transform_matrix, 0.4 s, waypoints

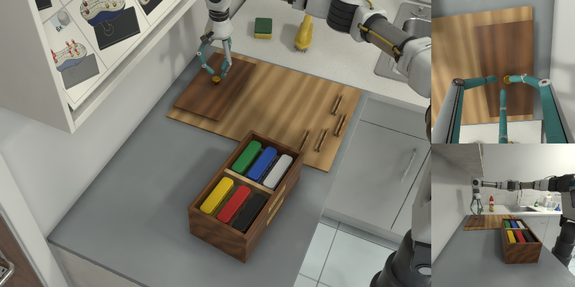R 645 -486 84, -1 1 -100, 71 -70 -1, 33, tips 0 -24 199, 20 12 199, -19 11 199. Base. Camera 301 682 1087, 20 -64 -74, -96 -29 0
matrix: 0.703 0.711 -0.009 0.645 0.711 -0.703 0.010 -0.486 0.001 -0.014 -1.000 0.084; gripper: 0.033; thumb: 0.000 -0.024 0.199; index: 0.020 0.012 0.199; middle: -0.019 0.011 0.199
base: 0.000 0.000 0.000

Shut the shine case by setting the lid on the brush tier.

matrix: 0.713 0.701 -0.001 0.658 0.701 -0.713 0.001 -0.494 0.000 -0.002 -1.000 0.081; gripper: 0.037; thumb: 0.000 -0.025 0.200; index: 0.021 0.012 0.199; middle: -0.022 0.012 0.199
